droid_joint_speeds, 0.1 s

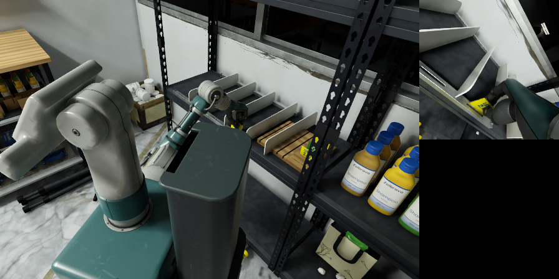R joints 36 33 87 111 -57 -90 -11, 0 -662 717, -24 4 -97, -53 -84 10, 0, tips 15 40 124, 24 53 126, 7 54 125, -10 43 56, -22 42 51. Torso joints 411. Base. Camera -159 205 1360, 23 -73 -64, -95 -32 1

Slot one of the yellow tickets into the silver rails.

[-0.01, -0.01, 0.02, 0.01, 0.01, 0.02, 0.00, 1.00, 0.000, 0.000, 0.000, 0.000, 0.000, 0.000, 0.000, 0.000, 0.000, 0.000, 0.000, 0.000, 0.000, 0.000, 0.000, 0.000, 0.000, 0.000, 0.00]
